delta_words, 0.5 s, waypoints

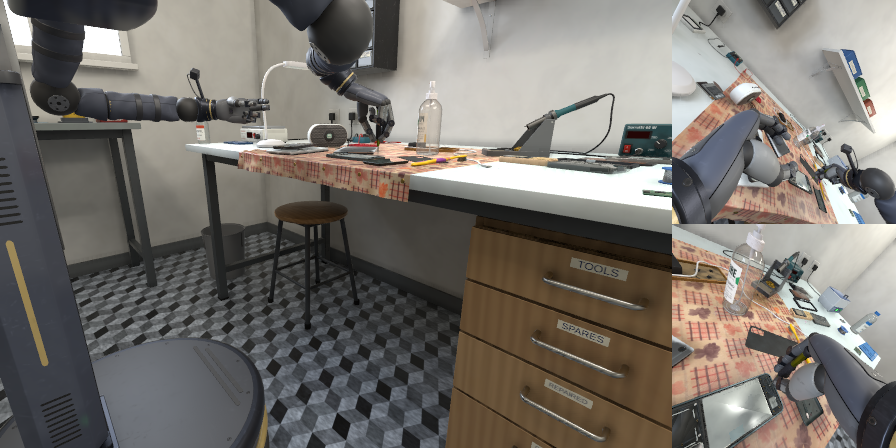R 104 36 883, 17 98 10, 98 -16 -9, 4, tips 15 37 124, 24 56 125, 6 55 126, -10 43 55, -22 42 51. L -228 -48 1073, 85 0 -53, -53 0 -85, 35, tips 15 -22 124, 24 -72 125, 6 -72 125, -10 -40 66, -22 -39 59. Base. Camera 856, 0 29 96, 100 0 0

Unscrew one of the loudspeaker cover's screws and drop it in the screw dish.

R left 1 down 2 near 2 close 4t500510497i499495498m500494498r500500500l500500500 L right 0 close 1t500500500i500500500m500500500r500500500l500500499 B500500500
